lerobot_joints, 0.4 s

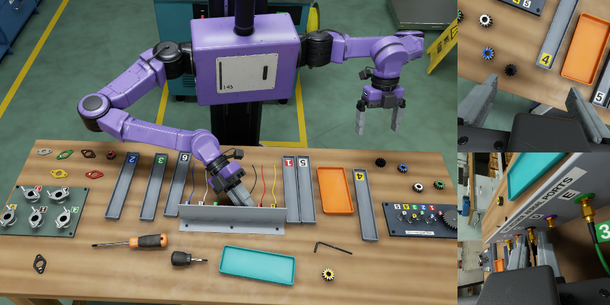R joints 83 55 91 123 -132 -49 134, 559 -60 39, 73 50 -47, -10 -61 -79, 15. L joints 106 85 106 128 -42 -122 85, 419 330 154, 37 0 -93, 0 -100 0, 94. Torso joints 563. Base. Camera 1093 -172 950, -62 7 -78, 12 99 0
{"right_j1.pos": 82.6, "right_j2.pos": 54.5, "right_j3.pos": 90.6, "right_j4.pos": 123.5, "right_j5.pos": -131.9, "right_j6.pos": -49.1, "right_j7.pos": 134.3, "right_grip.pos": 16, "left_j1.pos": 106.0, "left_j2.pos": 85.4, "left_j3.pos": 106.3, "left_j4.pos": 127.8, "left_j5.pos": -41.9, "left_j6.pos": -122.1, "left_j7.pos": 84.8, "left_grip.pos": 100, "t1.pos": 563.0, "forward.pos": 0.0, "left.pos": 0.0, "turn_left.pos": 0.0}

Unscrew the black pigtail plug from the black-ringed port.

{"right_j1.pos": 103.4, "right_j2.pos": 29.8, "right_j3.pos": 79.7, "right_j4.pos": 109.7, "right_j5.pos": -90.9, "right_j6.pos": -97.0, "right_j7.pos": 123.3, "right_grip.pos": 3, "left_j1.pos": 105.8, "left_j2.pos": 85.5, "left_j3.pos": 106.3, "left_j4.pos": 127.9, "left_j5.pos": -42.2, "left_j6.pos": -121.8, "left_j7.pos": 84.7, "left_grip.pos": 100, "t1.pos": 564.4, "forward.pos": 0.1, "left.pos": 0.0, "turn_left.pos": 0.0}
